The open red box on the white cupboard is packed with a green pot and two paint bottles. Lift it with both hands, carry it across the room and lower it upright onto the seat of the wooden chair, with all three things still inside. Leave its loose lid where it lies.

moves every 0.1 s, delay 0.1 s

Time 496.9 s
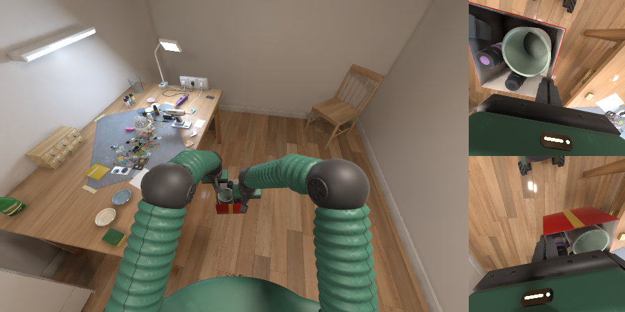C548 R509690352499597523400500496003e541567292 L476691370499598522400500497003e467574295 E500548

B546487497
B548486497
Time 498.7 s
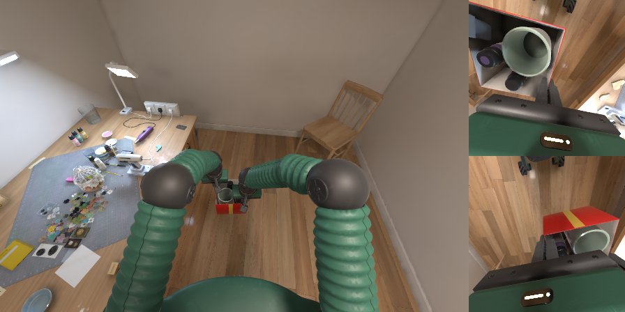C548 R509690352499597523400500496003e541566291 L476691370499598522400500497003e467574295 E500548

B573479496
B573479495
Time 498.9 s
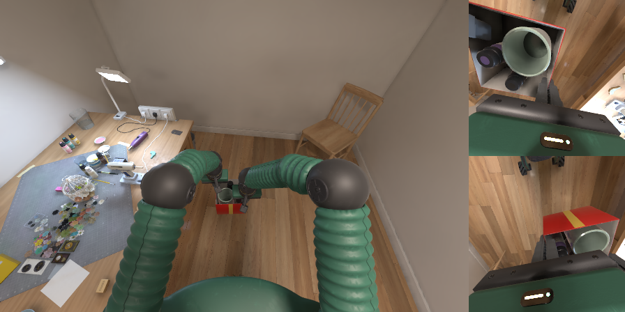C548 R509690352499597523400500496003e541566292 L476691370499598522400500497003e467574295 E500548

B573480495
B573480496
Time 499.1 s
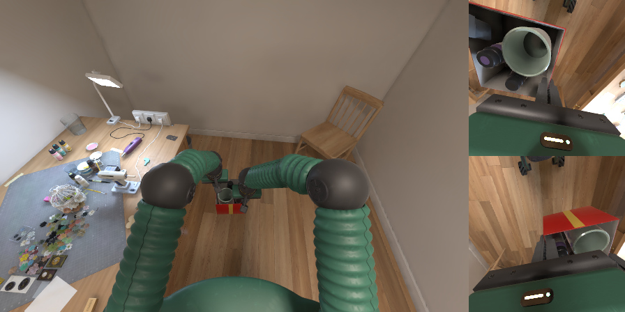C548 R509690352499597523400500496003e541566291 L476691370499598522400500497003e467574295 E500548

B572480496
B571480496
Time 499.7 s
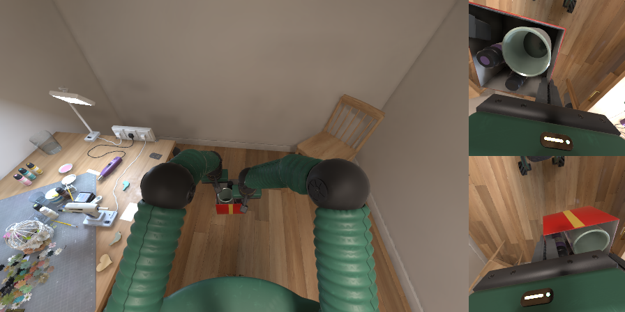C548 R509690351499597523400500496003e540566291 L476691370499598522400500497003e467573295 E500548

B565482496
B563483496
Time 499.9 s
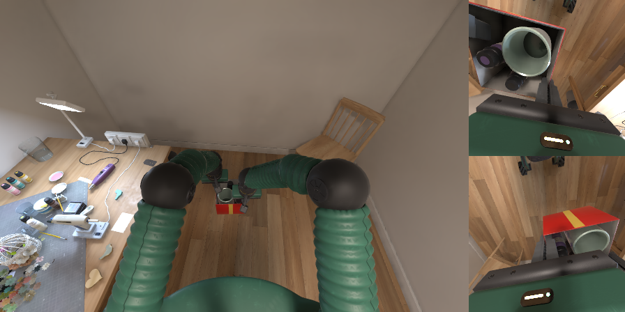C548 R509690351499597523400500496003e541566291 L476691370499598522400500497003e467573295 E500548

B562483497
B560483497
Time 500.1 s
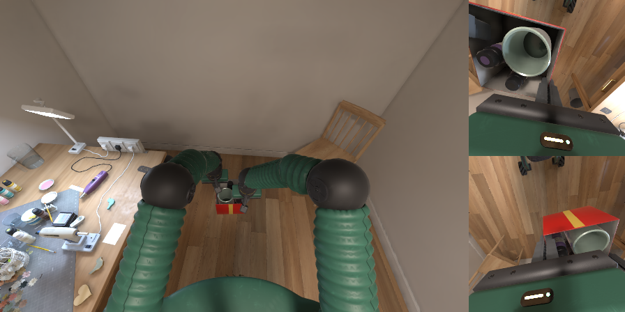C548 R509690351499597523400500496003e540566291 L476691370499598522400500497003e466573294 E500548

B557484497
B554485497
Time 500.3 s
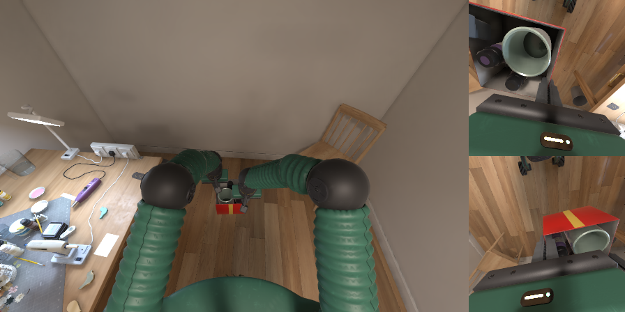C548 R509690351499597523400500496003e541566294 L476691370499598522400500497003e468573298 E500548

B552485497
B550486497
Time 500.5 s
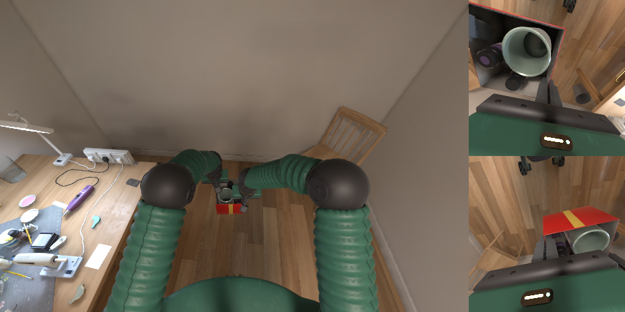C548 R509690351499597523400500496003e540566291 L476691370499598522400500497003e466573294 E500548

B548487497
B545488497
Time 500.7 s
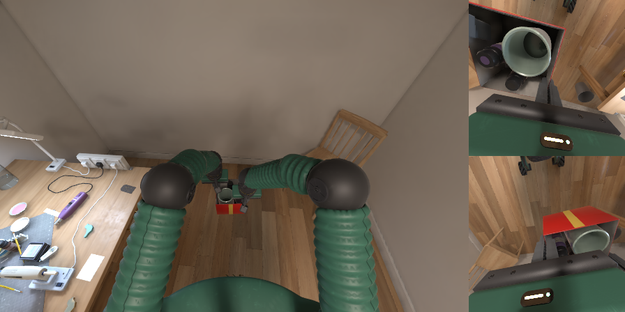C548 R509690351499597523400500496003e541566294 L476691370499598522400500497003e467573297 E500548

B541488498
B538489498
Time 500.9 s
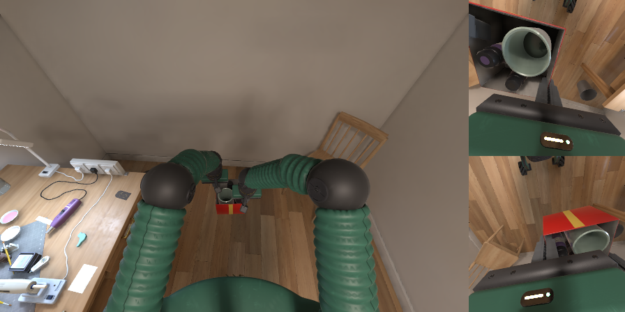C548 R509690351499597523400500496003e540566291 L476691370499598522400500497003e466573294 E500548

B535490498
B532492498
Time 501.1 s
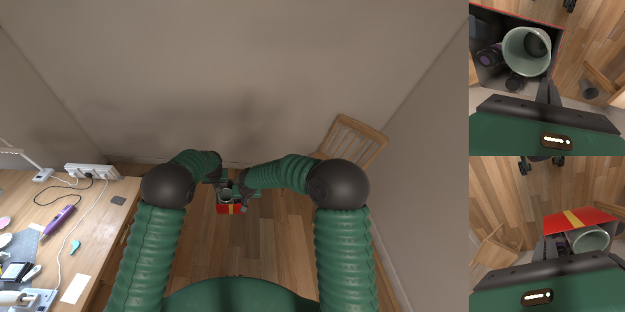C548 R509690351499597523400500496003e540566291 L476691370499598522400500497003e467573294 E500548

B529492498
B526493498
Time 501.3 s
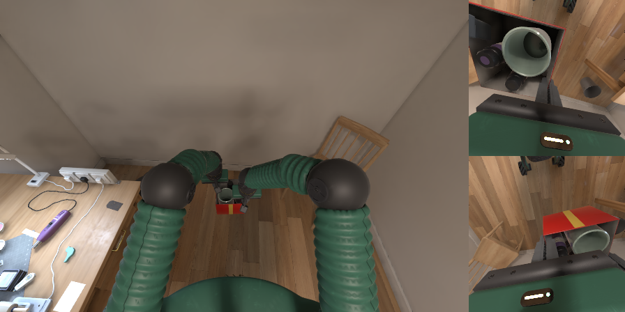C548 R509690351499597523400500496003e540566291 L476691370499598522400500497003e466573294 E500548

B523494499
B519495499
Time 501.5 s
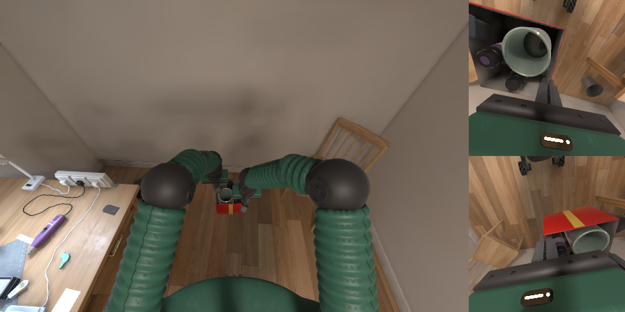C548 R509690351499597523400500496003e540566291 L476691370499598522400500497003e467573294 E500548

B515496499
B511497499
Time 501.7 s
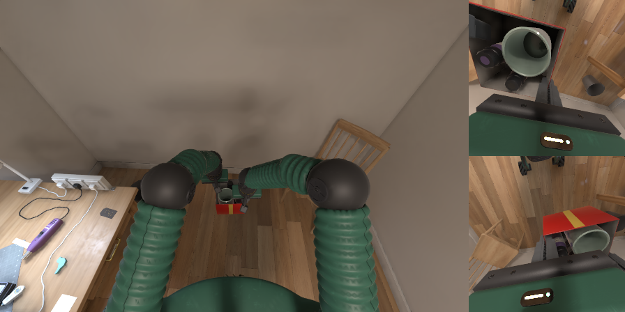C548 R509690351499597523400500496003e540566291 L476691370499598522400500497003e466573294 E500548

B508498500
B505498500
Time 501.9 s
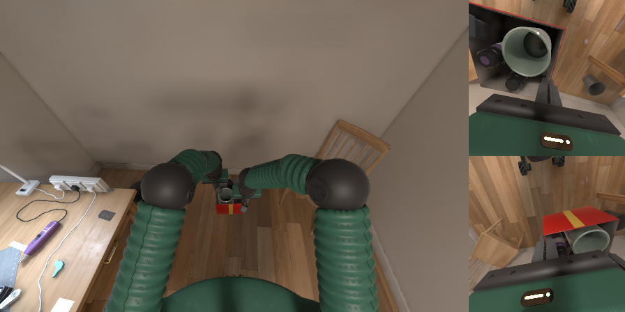C548 R509690351499597523400500496003e540566291 L476691370499598522400500497003e466573295 E500548

hold
hold
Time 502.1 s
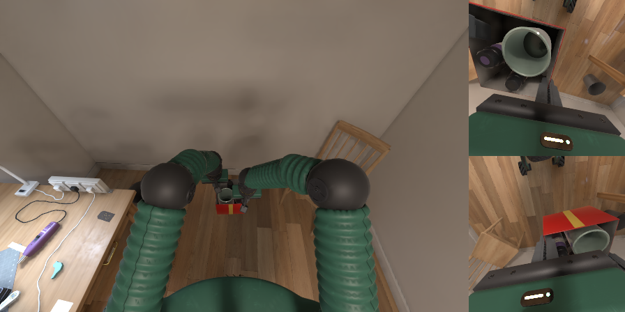C548 R509690351499597523400500496003e540566291 L476691370499598522400500497003e466573295 E500548

hold
R500497498500500500500 L499498498500500500500 B501500499
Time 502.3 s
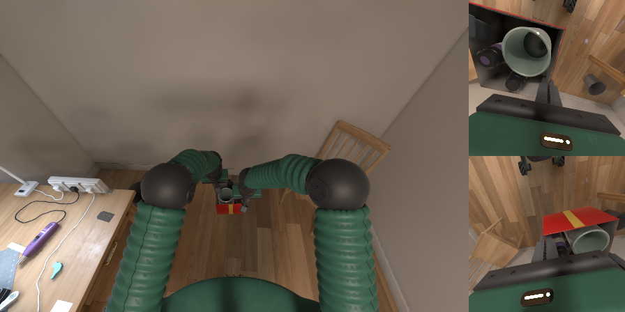C548 R509690351499597523400500496003e540566291 L476691370499598522400500497003e466573295 E500548

B505500496
B511500492
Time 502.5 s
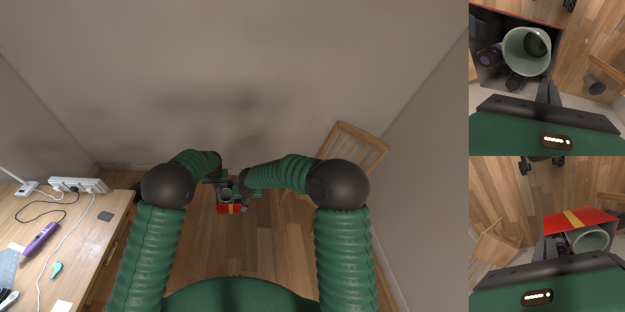C548 R509690352499597523400500497003e540566292 L476690370499598522400500497003e467573295 E500548

R500499501 B518501486
B525501481
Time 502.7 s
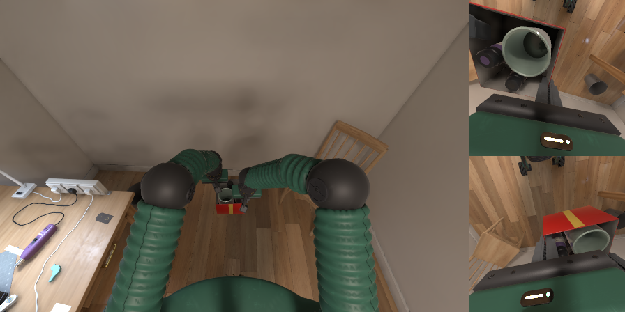C548 R509690352499597523400500497003e541567293 L476690370499598522400500497003e467574297 E500548

B531500476
B537500471
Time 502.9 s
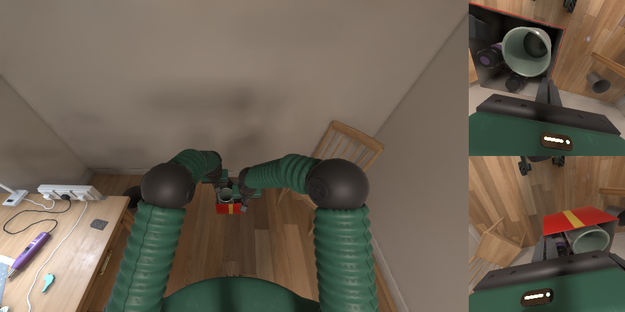C548 R509690352499597523400500497003e541567293 L476690371499598522400500497003e467574296 E500548

B543500467
B548500463
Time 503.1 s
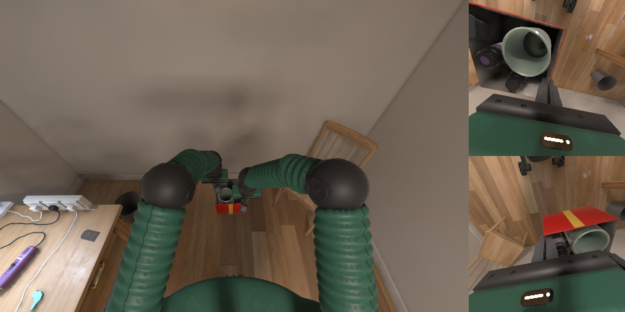C548 R509690352499597523400500497003e541567292 L476691370499598522400500497003e467574296 E500548

L501498500 B553500459
B558500455
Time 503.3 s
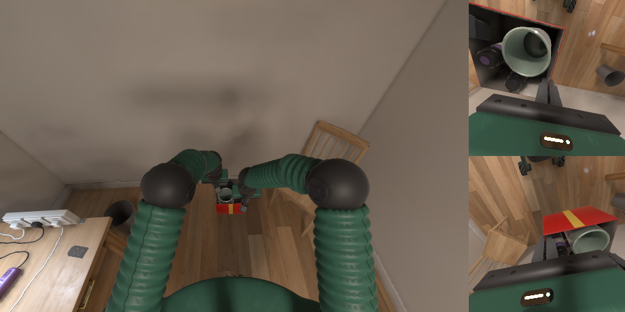C548 R509690352499597523400500497003e541567293 L476691370499598522400500497003e467574296 E500548

B562499452
B565499450
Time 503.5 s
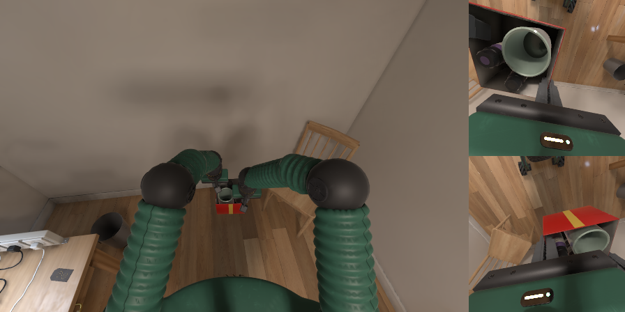C548 R509690352499597523400500497003e541567292 L476691371499598522400500497003e467574296 E500548

B567499448
B570499446
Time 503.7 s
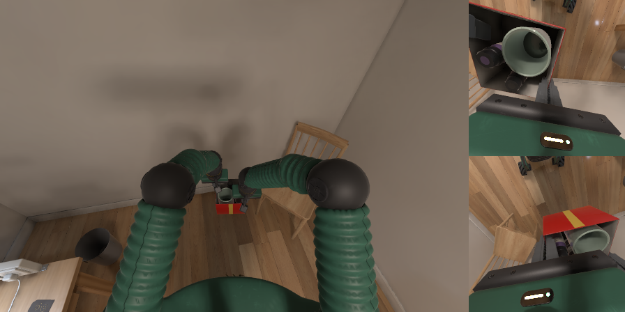C548 R509690352499597523400500497003e542567292 L477691370499598522400500497003e468574295 E500548

L502497498 B572499444
B572499443
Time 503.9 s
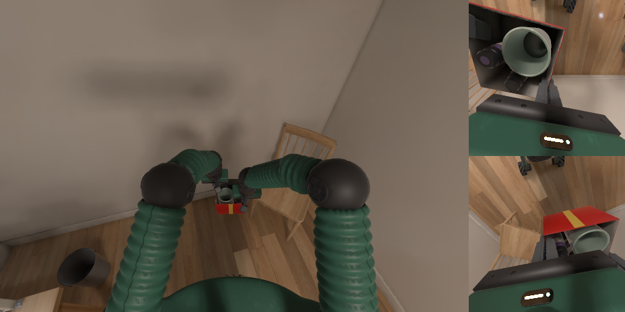C548 R509690352499597523400500497003e542567292 L477691370499598522400500497003e468574295 E500548

B572498444
B572498444
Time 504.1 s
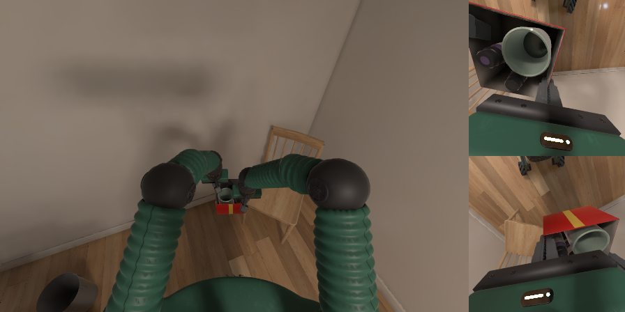C548 R509690352499597523400500497003e542567291 L477691370499598522400500497003e468574295 E500548

B571499445
B570499446
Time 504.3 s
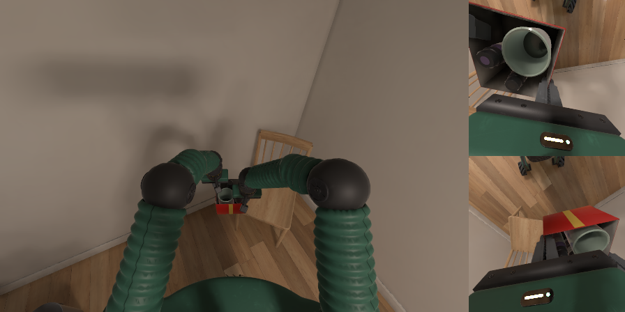C548 R509690351499597523400500497003e542566291 L477691370499598522400500497003e468574295 E500548

B568499448
B565499450
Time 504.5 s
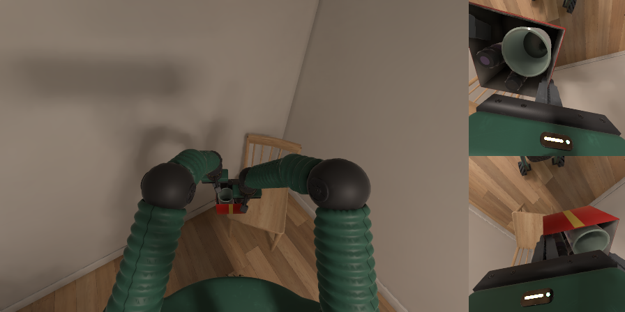C548 R509690351499597523400500497003e541566291 L477691370499598522400500497003e468574295 E500548

B561500452
B557500455
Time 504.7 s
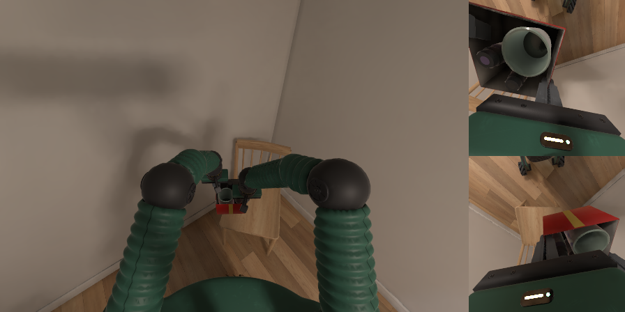C548 R509690351499597522400500497003e541566291 L477691370499598522400500497003e467573294 E500548

B552500459
B547499463
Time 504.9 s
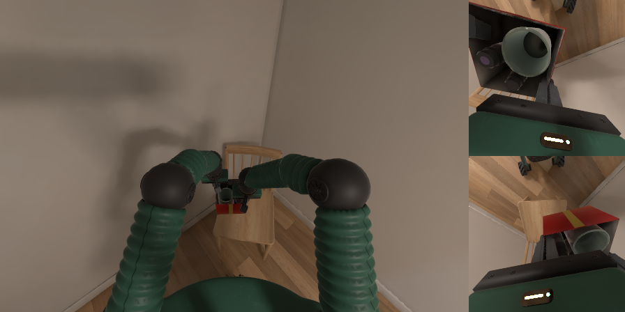C548 R509690351499597522400500497003e542566293 L476691369499598521400500497003e468573298 E500548

B542500467
B537500472
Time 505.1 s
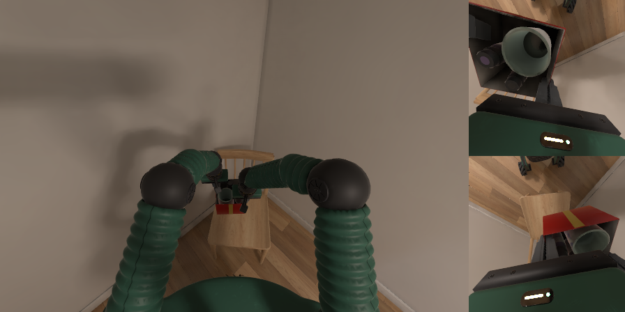C548 R509690351499597522400500497003e541566291 L476691369499598522400500496003e467573294 E500548

B531500477
R500497497 B524500481
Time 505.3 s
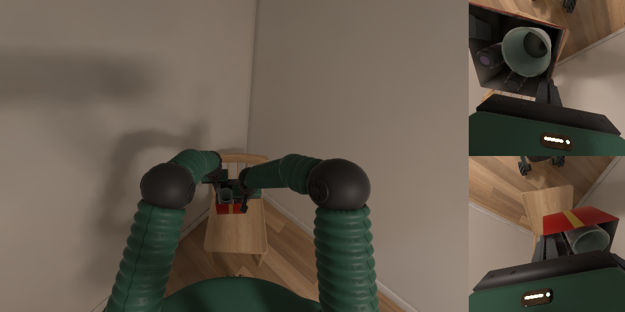C548 R509690351499597522400500497003e541566291 L476691369499598522400500496003e467573294 E500548

B517501486
B511501492
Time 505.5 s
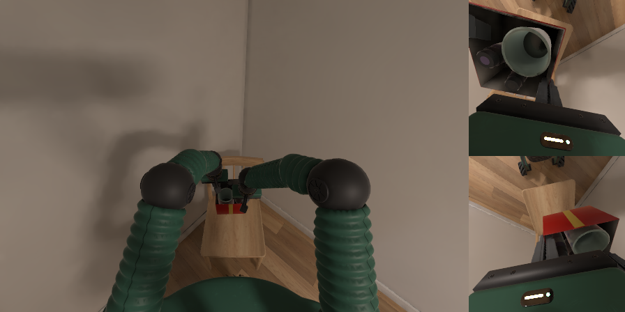C548 R509690351499597522400500497003e541566290 L476691369499598521400500497003e467573294 E500548

B505500497
hold
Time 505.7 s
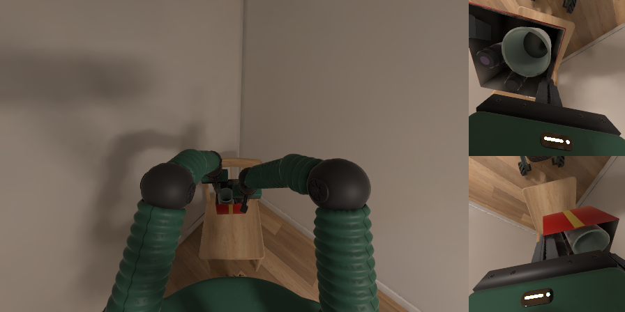C548 R509690351499597522400500497003e540566290 L476691369499598522400500496003e466573294 E500548

hold
hold
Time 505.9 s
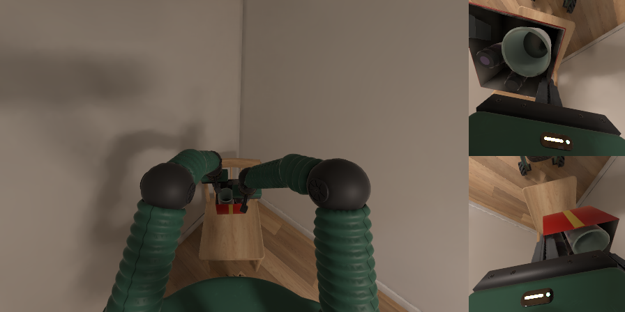C548 R509690351499597523400500497003e541566291 L476691369499598522400500497003e467573294 E500548

hold
hold
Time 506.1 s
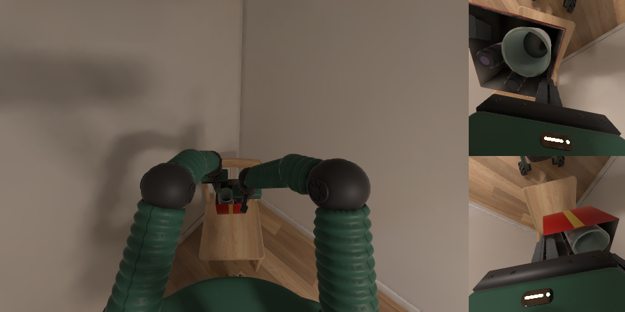C548 R509690352499597523400500497003e541566292 L476690370499598522400500497003e467573295 E500548

R500499499 L500499499
R500502498e501505501 L500502498e500506501
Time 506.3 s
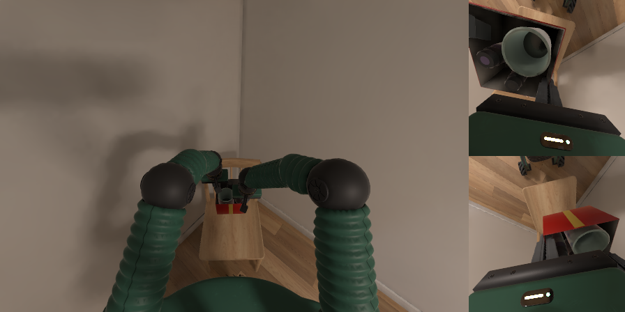C548 R509690352499597523400500497003e541566291 L476691370499598522400500497003e467574295 E500548

R500506498e501510501 L500506498e500510501
R500511498e501515501 L500511498e500515501
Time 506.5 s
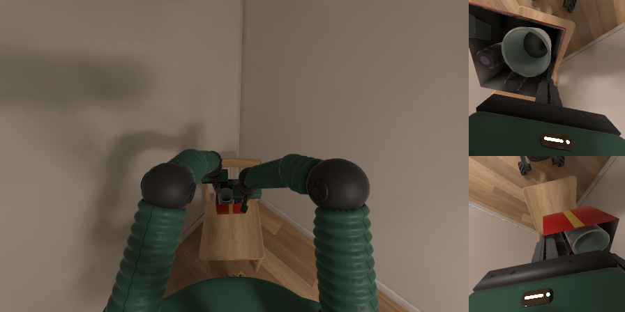C548 R509690352499597523400500497003e541567292 L476691370499598522400500497003e467574295 E500548

R500515499e501519501 L500515499e500519501
R500520499e500523502 L500520499e500523502
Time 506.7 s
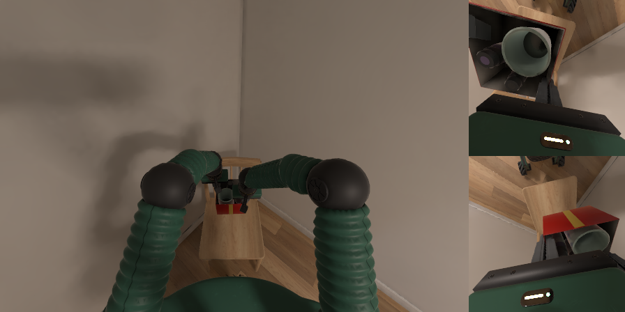C548 R509690352499597523400500497003e541567292 L476691370499598522400500496003e467574295 E500548

R500523499e499525503 L500523499e500525503
R500524498e499525503 L500524498e500525503
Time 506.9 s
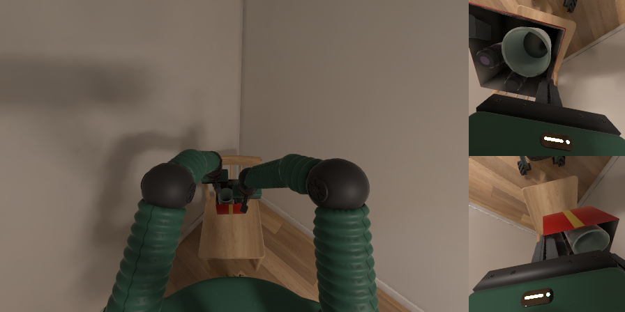C548 R509691352499597523400500497003e540567292 L476691370499598522400500496003e467574295 E500548

R500521498e500524502 L500521498e500524502
R500518498e500522501 L500519498e501523501
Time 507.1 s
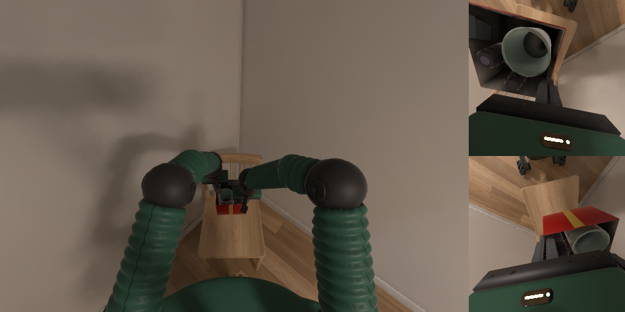C548 R509692352499597523400500497003e540567292 L476692370499598522400500496003e467574296 E500548

R500518498e500522501 L500518499e501522501
R499518498e501522501 L499517499e500522501
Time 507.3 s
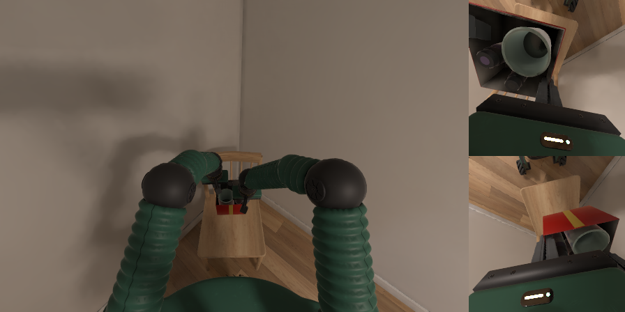C548 R509692352499597523400500497003e540567292 L476692370499598522400500497003e467574296 E500548

R500518499e501522501 L499518499e500522501
R500518499e501522501 L500518499e500522501
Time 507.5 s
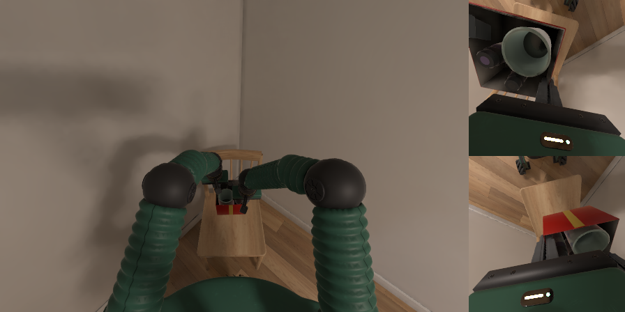C548 R509692352499597523400500497003e540567292 L476692370499598522400500497003e467574296 E500548

R500519498e501522501 L500519498e500523501
R500520498e501523501 L500520498e501523501
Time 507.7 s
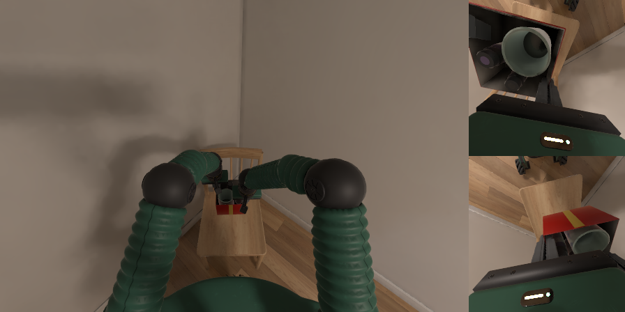C548 R509692352499597523400500497003e540567292 L476692370499598522400500496003e467574296 E500548

R500519499e501523501 L500519499e501523501
R500518499e501522501 L500518499e500522501
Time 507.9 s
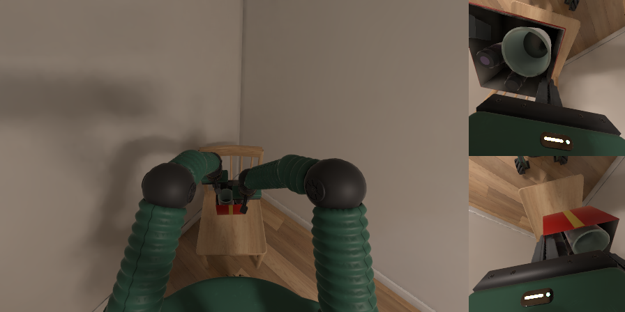C548 R509692352499597523400500497003e540567292 L476692370499598522400500496003e467574296 E500548

R500518499e501522501 L500518499e500522501
R500518498e501522501 L500518498e500522501
